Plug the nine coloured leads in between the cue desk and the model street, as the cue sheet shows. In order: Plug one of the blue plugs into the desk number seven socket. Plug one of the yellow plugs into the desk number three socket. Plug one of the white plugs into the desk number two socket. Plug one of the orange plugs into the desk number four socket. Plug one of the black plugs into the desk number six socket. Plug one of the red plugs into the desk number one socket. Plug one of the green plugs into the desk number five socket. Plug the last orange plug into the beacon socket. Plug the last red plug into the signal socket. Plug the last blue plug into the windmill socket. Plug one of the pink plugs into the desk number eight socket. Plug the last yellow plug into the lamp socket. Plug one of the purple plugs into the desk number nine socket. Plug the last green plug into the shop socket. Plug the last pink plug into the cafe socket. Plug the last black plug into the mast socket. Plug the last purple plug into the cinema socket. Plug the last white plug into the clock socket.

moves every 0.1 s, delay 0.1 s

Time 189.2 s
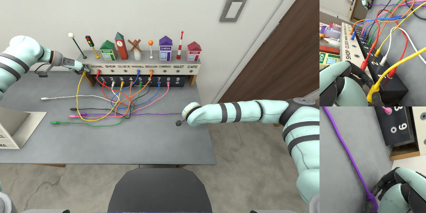C557 R548626320542591499504499600004t514526590i516549591m505536562e601568286 L400596369496592539400500491001t516471589i516452592m505462552e383553280 E500546

Rt502512494i502489493m500500498 L499498507
Rt502516491i503485490m500500497 L499498506
Rt502515492m500500497 L500497506
Rt502516492i502485491m500500497 Lt500484492
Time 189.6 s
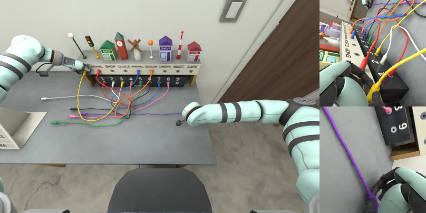C557 R548626320542591499504499600002t514528589i516548590m505536560e601568286 L400597370496592539400499491001t517471589i516452592m505462552e385554282 E500546

Rm500500497
hold
Rm500500497
R500499500 Lt500488495i503514491
R500491500 L500497502t500496498i501505497
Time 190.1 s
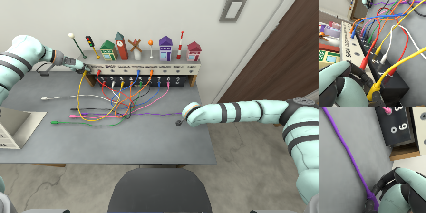C557 R548626320542591499504499600001t514528589i516548591m505536556e601568286 L400597371496592539400499491001t517471589i516452592m505462552e385554283 E500546

R500480501499499500500t502513494i503486492m500501498 L500497500t500501500i501500500
R499469502500492500500t502508497i502490495 L500497499t500501500i500499500
R498463503500483501500t501505498i501493496 L500497497t500502500i500499500
R496464505499478501500t501506498m500501499 L500495496t500502501i500498500
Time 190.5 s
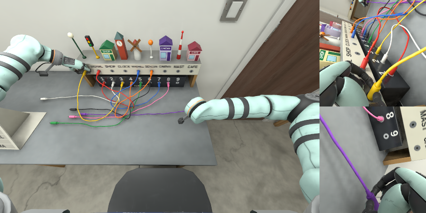C557 R548616320542591503494500600002t514528590i516547591m505537553e603563285 L400596369496592539400500491004t517473589i516450593m505462552e384553281 E500546

R495467508500475501500t501508497i501491495 L501491495t499506500i499494499m500500502
R492471512500473501500t501510496i502490494 L501484493t498511502i498487498m500501505
R489476516499473501500t502512495i503489493 L500479491500498500500t497511501i498487498m500502506
R487482520499473502500t502513493i502487491 L497481488500489500500t497506501i498492499m500501506
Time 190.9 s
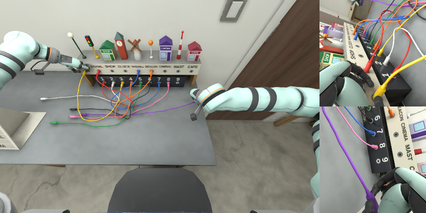C557 R544603326537591517457501590003t514527590i517547591m505538553e610554281 L399592368496592539400499490016t516481590i514441592m505463556e382552279 E500546

R485488523500473502500t502514492i502486490e504492498 L494486486500480499500m500500505
R484494524500473502500t502514493 L491490481501476499500e480480470
R483499525499473502500 L489492477501473500500e482476467
R484504525499473502500 L487493474501472500500m500500501
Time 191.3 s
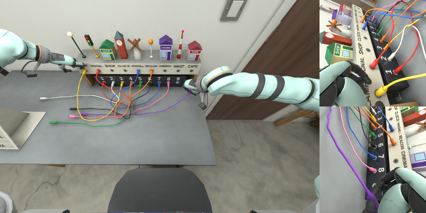C557 R537599336526592529424501566002t515528589i516547591m505538552e612550280 L395586361483592537408500460023t514485591i513436591m505464561e374544267 E500546

R486511525499473501500 L486496473500473500500
R488516524500473501500 L486497472500473500500
R490519522499473502500 L486499471500472500500
R493523521499474501500 L485501471500472500500
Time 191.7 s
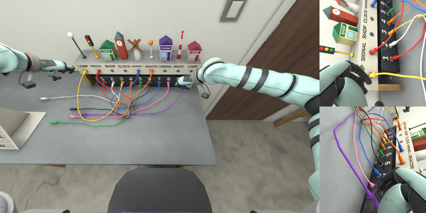C557 R530605348512593535404501529002t514528589i516547591m505538552e607553284 L388585349469591527434500425022t514485591i513436591m505464562e369534252 E500546

R495524520500477501500 L484503470500472500500
R496522518500486501500 L484506470500472500500
R498519515 L484507470500472500500
R500511510 L484510469500473501500
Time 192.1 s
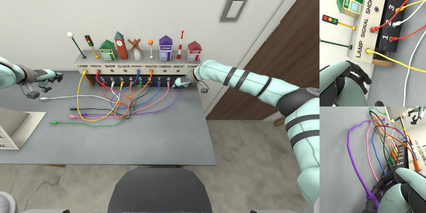C557 R528614356501594535400500503002t514528589i516547591m505538552e599561289 L381588337461591515466500406022t514485591i513436591m505464562e368527242 E500546

R501504505 L483515467500477501500
R501500503501500500500t502512495i502488492 L480524463500487500500
R501498502t501507498i501491495 L478533459500495500500
Rt501505498i501493496 L481541463
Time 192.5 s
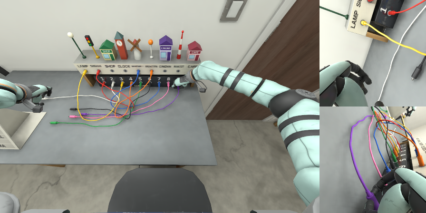C557 R528618360501593536400500502002t514528590i516547591m505538552e596564290 L371597320458591502497501400022t514485591i513436591m505464562e368523235 E500546

Rt501505498 L485545471
L490537482
Ri501494496 L495525490
L499511495
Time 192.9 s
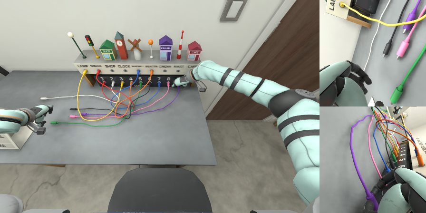C557 R528618360501593536400500502003t515527590i516547591m505538552e596564290 L365615310458591502498501400022t514485591i513436591m505464562e368523233 E500546

hold
hold
hold
hold
hold
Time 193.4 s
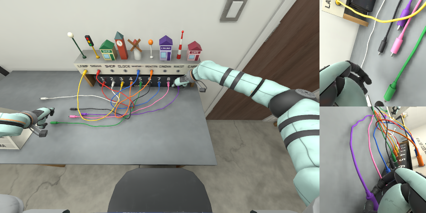C557 R528618360501593536400500502003t515527590i516547591m505538552e596564290 L365617309458591502498501400022t514485591i513436591m505464562e367525234 E500546

R501499499
R503499499
hold
hold
hold
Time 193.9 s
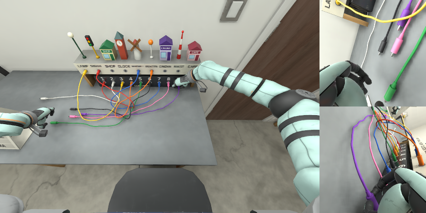C557 R528618360501593536400500502003t515527590i516547591m505538552e596564290 L365617309458591502498501400022t514485591i513436591m505464562e367525234 E500546

R498498500502500500500 L502503499t501495500i501505500
R497497502503500500500t500507498i501493496 L503508498499500500500
R498498503502500500500 L502509498
R500498503 L502509498i500505500
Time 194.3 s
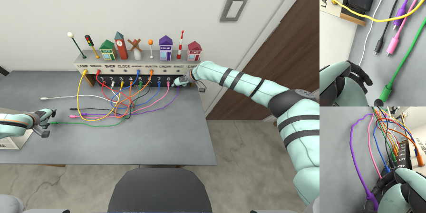C557 R527617361501592538400500503003t515527590i515547591m505538552e596564290 L366620309458591501498500400017t514481591i514440591m505464562e367526235 E500546

R501498504t501507497 L502511498t500499500
R501498504 L501511499t500498500i501505500
R501499503 L501508499t500497500i501505500
R502499502 L501505499t500497500i500505500
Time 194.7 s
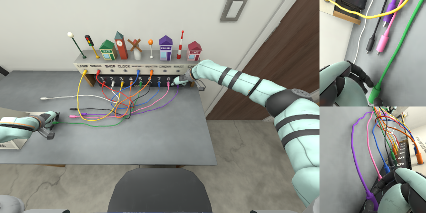C557 R527617363501592538400500502003t515527590i515547591m505538552e594564291 L366625309458591501498500400012t514479591i515445591m505464562e366530237 E500546

R502499502t500509496i502491494 Lt500497500i500505501
R502499502t500510495i502489493 L501502499t500497500i500504501
R502499503t501512495i503488492 Lt501497500i501504501
R502499503t501514494i502486491 Lt501497500i501505500
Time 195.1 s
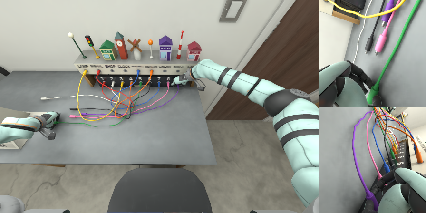C557 R527618364501592539400500502003t515527590i516547591m505538552e593565292 L366626309457590501498500400007t514476591i515449591m505464562e366531239 E500546

R502499504t501515493i502485490 Lt501497500
R503499505i503484489 Lt501501500i500500501
R502499505 Lt501495497i501505497m500500499
R502498506 Lt502488494i502511494m500500497
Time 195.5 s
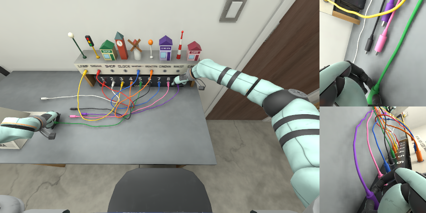C557 R528618365501592538400500502002t515528589i516547591m505538552e593565292 L366626310458591501498500400004t514474590i516451591m505464562e366531239 E500546

R502498508 Lt502483491i503515491
R502498508 Lt502485493m500500497
Lt502484492i503515491m500500497
hold
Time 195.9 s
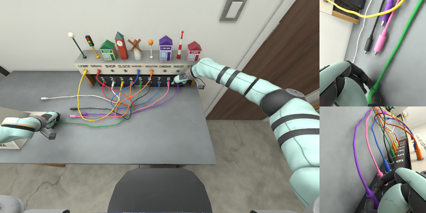C557 R528618367501592538400500502002t515528589i516547591m505538552e591566293 L366626310458591501498500400002t515472589i516452590m505464559e366531239 E500546

Lm500500497
hold
Rt500511496i502487492 L500499499
R502499502t500504499i501495498 L500491500t502486493i503515492m500500498
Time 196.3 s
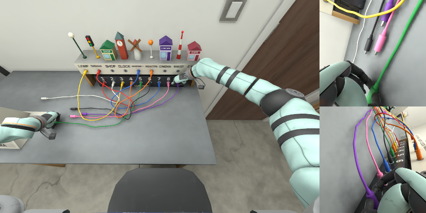C557 R528618367501592539400500502002t515528589i516547591m505538552e591566293 L366626310458591501498500400001t515472589i515452590m505464555e366531239 E500546

R503499500t500499500i500501500 L502479501500501500500
R503499498500500500500t500499500 L506462503500505500500t501490495i502511494m500499498
R502498497t499498500i499501500 L509449505500511500500t500494497i501507496
R502496496t500497501i500501500 L513444507500518499500t501493497i501508496m500499499
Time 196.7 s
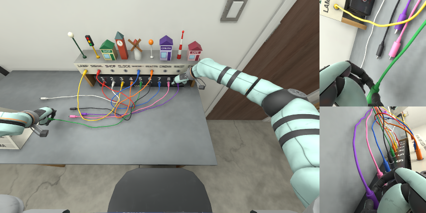C557 R528618366501592539400500502004t516527589i516550592m505538552e593565292 L368614310458591503492500400001t515472590i517452591m505463553e368525234 E500546

R502492496t499494501i499507499m500500501 L518445510500523498500t501491496i500509494e510476481
R501484494t498489501i498514499m500499505 L524449514500525498500t502489495i502510493e509483489
R501477490i497515498 L530454519500525499500t502488494i503512492
R506468485500502500500i498508500m500500505 L537463524500525499500t502486493i503513492
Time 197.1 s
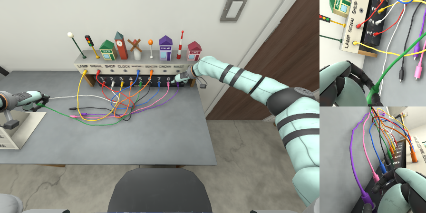C557 R528613364501592539400500502017t514519590i515559591m505537555e594563292 L376592316462591516459499409002t514472590i516453591m505462553e372513226 E500546

R513461481500506500500m500500505 L542471527500526498500i503513491
R521460475500511500500i500499501 L546479528500526498500
R529463471500516500500m500499503 L547486529500525499500
R535468470501518500500i500499500 L548492530500524499500
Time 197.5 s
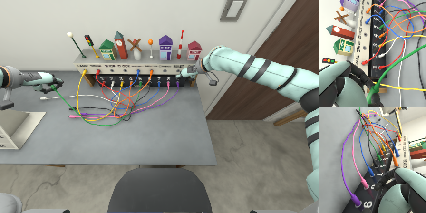C557 R534599356505592539401501512023t513515590i513565591m505537560e605552286 L393582326471592526431499428002t515472589i515453591m505462553e370518232 E500546

R540474470500518500500m500500501 L548496530500524499500
R543481470500519501500 L547500531499524499500
R546488470500519500500 L545504532499525499500e511537555
R548494470500519500500 L542508532500525499500e519533555
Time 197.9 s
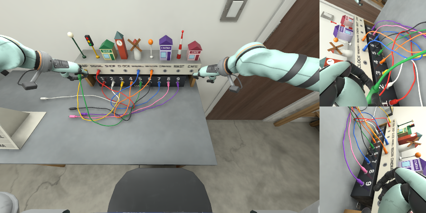C557 R553587341517591538410500543023t513515590i513564591m505537562e620540270 L417581342486593534407500462002t514472589i516453591m505462553e368535252 E500546

R548500471500519500500 L539512531500525500500e525533553
R545509472500519499500 L532519528500522500500
R540515475500518499500 L524525526500517500500
R528513482500511499500 L513525519501509500500
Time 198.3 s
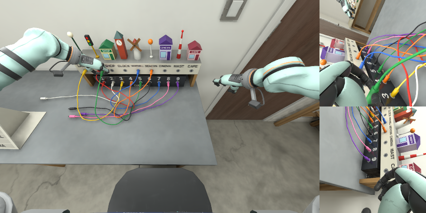C557 R573589329528591532425499567023t513515590i513564591m505537562e628533250 L433588356499594535400500498002t514472589i516453591m505462553e378549274 E500546

R515510490 L505522511
R505505495 L500513506
L499504504t502488495i503512493
R500499499 L499500503t501493497i502508495
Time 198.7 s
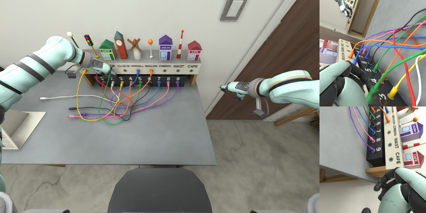C557 R579593325530590530430500571023t513515590i513564591m505537562e630531243 L436596361501593535400500503002t514472589i516453591m505462553e385556281 E500546

L499499503t501495499i501506497
hold
hold
Lt501494497
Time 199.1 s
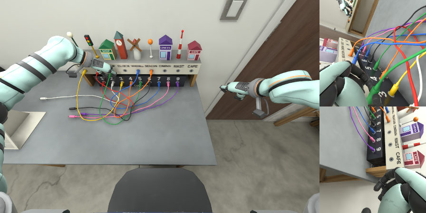C557 R579593325530590530430500571023t513515590i513564591m505537562e629531243 L436596362501593536400500503003t514473591i515453591m505462553e386557282 E500546

hold
hold
hold
hold
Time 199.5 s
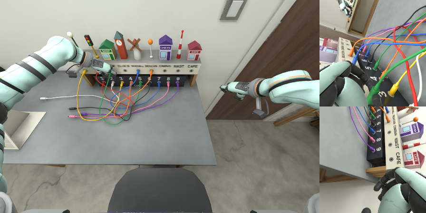C557 R579593325530590530430500571023t513515590i513564591m505537562e630531243 L436596362501593536400500503003t515473590i515453591m505462553e386556282 E500546

L499498498
hold
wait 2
L501498503499500500500
L502497506498500500500t501493497i502507496
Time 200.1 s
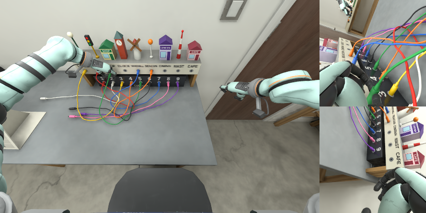C557 R579593325530590530430500571023t513515590i513564591m505537562e630531243 L435596362501593536400500503003t515473590i515453591m505462553e386556282 E500546

L501497506
L500498505i501507496
L500498504
L499498502
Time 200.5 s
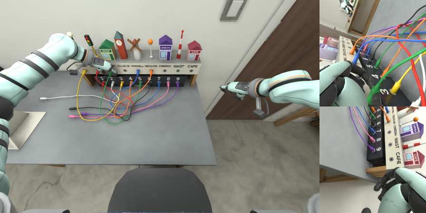C557 R579593325530590530430500571023t513515590i513564591m505537562e629531243 L436596365501594534400500503003t515473590i517453591m505462553e389556285 E500546

Lt500492497
L498499502t501490496i502509495
L498499503t501488495i503511493
L498499503t501487494i503512492
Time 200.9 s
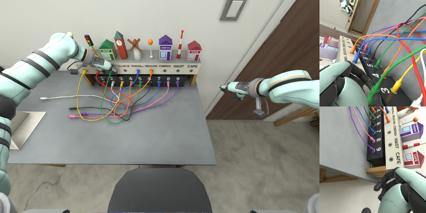C557 R579593325530590530430500571023t513515590i513564591m505537562e629531244 L436596366501594534400500503003t515473590i516453591m505462553e389557286 E500546

L498499504t501485493i503514491
L498499505t501484492i503515489
L498499505i504515489
L498499506
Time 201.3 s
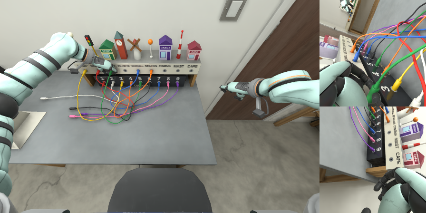C557 R579593325530590530430500571023t513515590i513564591m505537562e629531244 L435596367501594534400500503002t515472589i516452591m505462553e390557287 E500546

L498499507
L498499507
hold
L498498504
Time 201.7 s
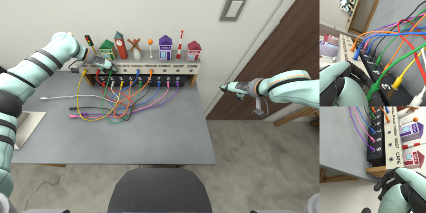C557 R579593325530590530430500571023t513515590i513564591m505537562e629531244 L435597369501594534400500503001t516471589i515452591m505462553e392557288 E500546

hold
hold
L498498501t500492497i502508496
L498498499t499500500i500501500
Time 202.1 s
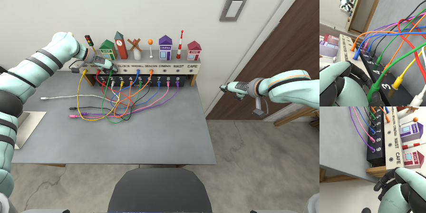C557 R579593325530590530430500571023t513515590i513564591m505537562e629531245 L435597369501594534400500503001t516471589i515452591m505462553e392557288 E500546

L498498499t500501500i500499500
L498498498t500502500
L498496497t500502500i500499499
L499492496t500503501i500498499
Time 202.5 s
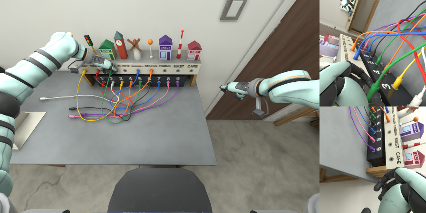C557 R579593325530590530430500571023t513515590i513564591m505537562e629531243 L435596368501594534400500503004t516473589i515449592m505462553e391557287 E500546

L499484493t499509502i499491499m500501504
L498478490500499500500t497513501i497483499m500501506
L491479486500496500500t497514501m500501507
L483484482500492500500t497509500i499490500m500500505
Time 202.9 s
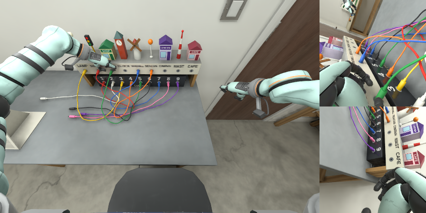C557 R579593325530590530430500571023t513515590i513564591m505537562e630531243 L434589365500594535400500501020t515483591i514437591m505464557e388554285 E500546

L476488477500483500500t499505500i500497500m500500504e474484471
L472491474501476500500e471480462
L470494472501473500500e474479459
L469497471501473500500e479477460
